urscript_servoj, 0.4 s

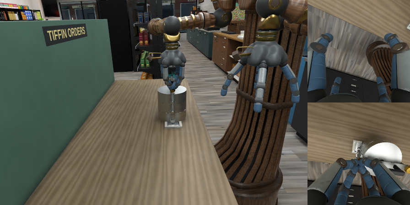R joints 7 86 -88 99 86 -93 -128, 562 162 220, 0 0 -100, -78 -63 0, 5, tips 0 -13 180, 12 0 179, 0 12 179, -12 0 179. L joints 105 79 -77 133 90 -107 169, 377 539 278, 0 0 -100, 79 -61 0, 195, tips 0 110 179, 110 0 179, 0 -110 179, -110 0 179. Torso joints 342. Base. Camera 863 1109 537, -19 -91 -38, -97 23 -5
servoj([0.1232, 1.4928, -1.5314, 1.7225, 1.4963, -1.6156, -2.2254]) # right
rq_move(248) # right
set_thumb([0.000, -0.013, 0.180]) # right
set_index([0.012, 0.000, 0.179]) # right
set_middle([0.000, 0.012, 0.179]) # right
set_ring([-0.012, 0.000, 0.179]) # right
servoj([1.8375, 1.3782, -1.3483, 2.3241, 1.5787, -1.8635, 2.9549]) # left
rq_move(0) # left
set_thumb([0.000, 0.110, 0.179]) # left
set_index([0.110, 0.000, 0.179]) # left
set_middle([0.000, -0.110, 0.179]) # left
set_ring([-0.110, 0.000, 0.179]) # left
set_torso([0.342])
set_base([0.000, 0.000, 0.0000])

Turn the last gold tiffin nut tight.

servoj([0.1203, 1.4647, -1.5238, 1.7194, 1.4679, -1.6300, -1.4531]) # right
rq_move(250) # right
set_thumb([0.000, -0.012, 0.178]) # right
servoj([1.8363, 1.3781, -1.3491, 2.3223, 1.5783, -1.8634, 2.9545]) # left
set_base([0.000, 0.000, 0.0005])
